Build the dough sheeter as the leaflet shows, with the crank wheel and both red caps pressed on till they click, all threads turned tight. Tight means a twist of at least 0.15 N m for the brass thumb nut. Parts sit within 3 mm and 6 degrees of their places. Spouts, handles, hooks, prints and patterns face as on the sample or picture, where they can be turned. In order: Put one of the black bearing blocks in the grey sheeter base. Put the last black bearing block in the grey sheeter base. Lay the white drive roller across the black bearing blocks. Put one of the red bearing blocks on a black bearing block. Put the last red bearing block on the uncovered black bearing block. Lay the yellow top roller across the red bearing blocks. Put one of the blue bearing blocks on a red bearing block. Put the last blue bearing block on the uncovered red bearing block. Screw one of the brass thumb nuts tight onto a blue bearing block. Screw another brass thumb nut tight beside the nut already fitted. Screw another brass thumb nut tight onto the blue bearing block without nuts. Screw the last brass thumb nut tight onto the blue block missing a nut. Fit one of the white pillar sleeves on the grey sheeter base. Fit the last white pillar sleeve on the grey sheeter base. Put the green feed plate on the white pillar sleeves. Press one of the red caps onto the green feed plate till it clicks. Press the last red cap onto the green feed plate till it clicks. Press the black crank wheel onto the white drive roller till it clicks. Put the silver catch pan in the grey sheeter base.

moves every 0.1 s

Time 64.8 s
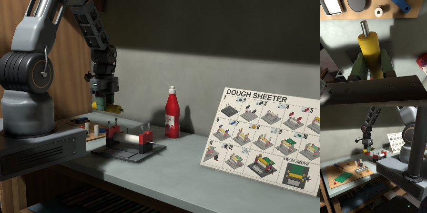C512 R453587637500600501557499582029e426474586

R535490460499496500500
R534491461500496500500
R533497463500497499500
R530505467499497499500
R520518479
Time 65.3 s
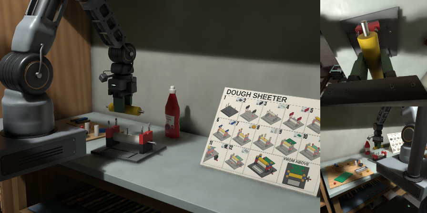C512 R469584618500600501552499585029e431471575

R510527490
R503524497
R501514500
R500506500
R500503501
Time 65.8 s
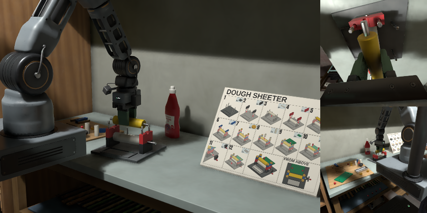C512 R473595613501600500551500586029e437475579

R500501500
hold
hold
R500503500
R499507500
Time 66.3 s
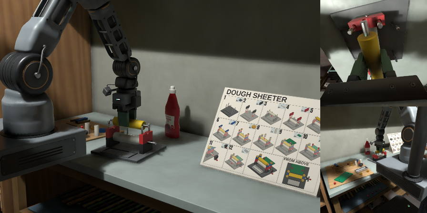C512 R473596613501600500551500586029e438475580

R499509501
R500509500
R500509500
R500509500
R500506500
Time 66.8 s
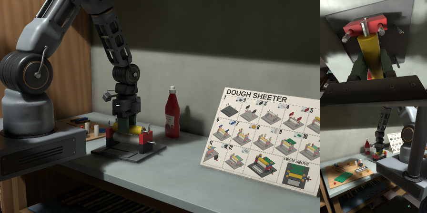C512 R472601614501600500551500586029e440478583

hold
hold
hold
hold
R500500500500500500511
hold
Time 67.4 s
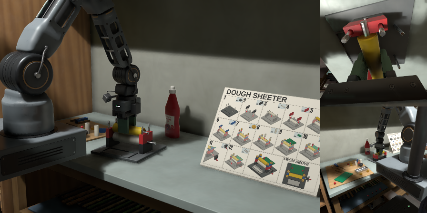C512 R472602614500600500551500586029e441478583

hold
hold
R500499500
R500494500
R500488500
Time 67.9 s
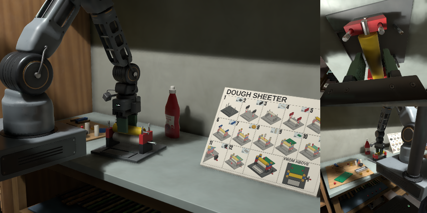C512 R472600614501600500551500586040e440478583

R499478503500501500500
R497468507501503501500
R492471516501507502500
R487483526501511502537
R484495534502515502500
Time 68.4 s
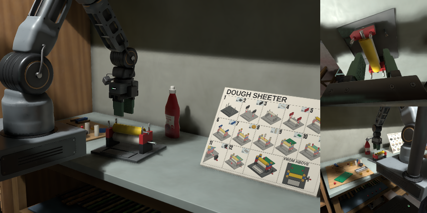C512 R468588622499600502562499578040e433473579

R482502537502517503500
R482504539502517503500
R482505539503517503500
R482505539504517502500
R482505539504517502500
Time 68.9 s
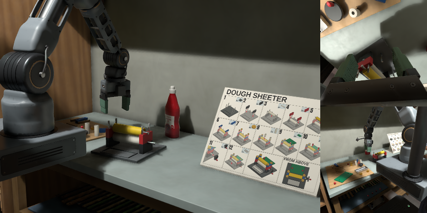C512 R458590643496600508584499554077e431477589

R482506539504517502500
R482507538503517502500
R483512537503517502500
R484519535504517501500
R488527526504514500500
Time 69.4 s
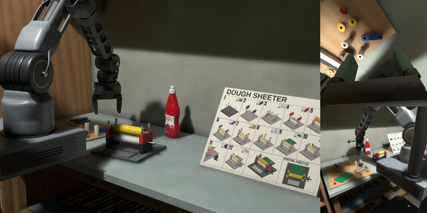C512 R449597663497599515597499525077e428485600

R493531516503510500500
R498526507502506501500
R500516502
R500508500
hold
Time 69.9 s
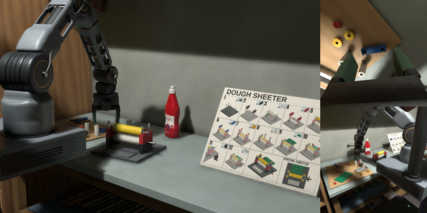C512 R448607666497598518598500518077e429492607

R500501500
hold
hold
R500505499
R500510499
R500514500
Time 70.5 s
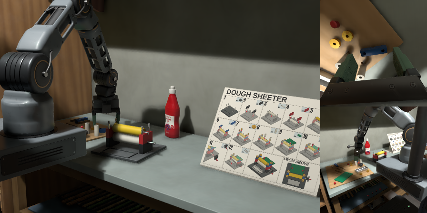C512 R448610666497598518598500518077e430493608

R500515500
R500513500
R500508501500500500472
R500504500
R500502500
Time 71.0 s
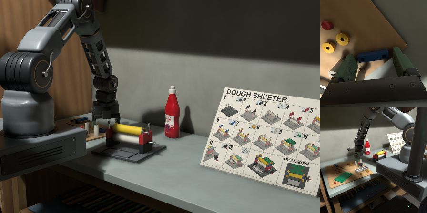C512 R448615666497598518598500518077e431497611

hold
hold
hold
hold
hold
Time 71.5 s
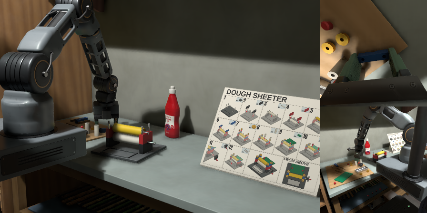C512 R448616666497598518598500518061e431497611

hold
hold
R500493500
R501485499
R504472497500498500500
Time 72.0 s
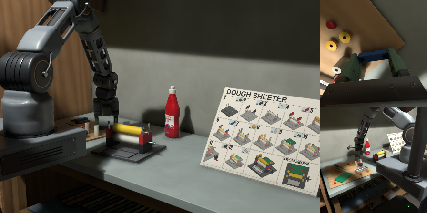C512 R448611666497598518598500519060e430495609

R510464493500496500500
R521467485500491500500
R532476477499487500500
R539483472499485500500
R541487469500483500500
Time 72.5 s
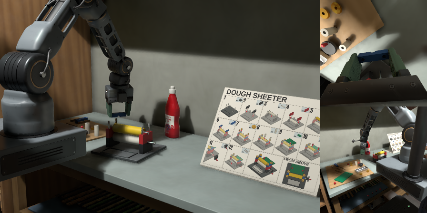C512 R463597655493598516592500539060e435485598

R539489466500483500500
R536489464500483499500
R532489460500483499500
R528490457499484500500
R525490455499484500500
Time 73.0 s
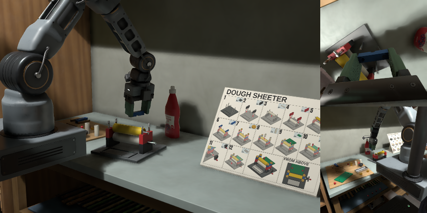C512 R481591633489598513576500566060e443481586

R522490453499485500500
R519491451500485500500
R518492451500485500500
R516494456499487499500
R513497463499489499500
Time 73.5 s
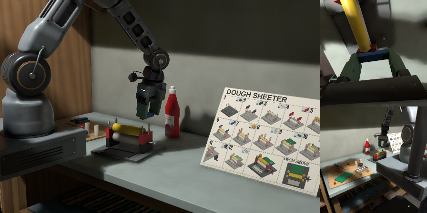C512 R491586608486599510556499583060e445477574

R508501476499493500500
R504504488499496500500
R502504496
R501503498
hold
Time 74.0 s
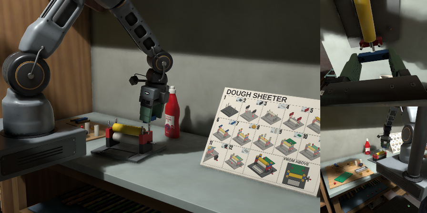C512 R493588603486599508551500586060e447477571

R500500500
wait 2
R495500500
R490502500
R492505501
R496509501
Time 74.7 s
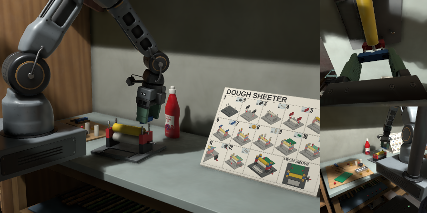C512 R490589603486599508551500586060e446477572

R499511500
R499511500
R500511500501500500500
R500511500
hold
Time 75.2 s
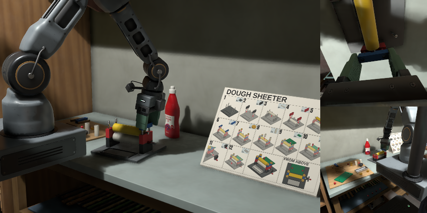C512 R490594603485598509551500586060e449479573

hold
R499504500
R498502501
R498502500
R499501498
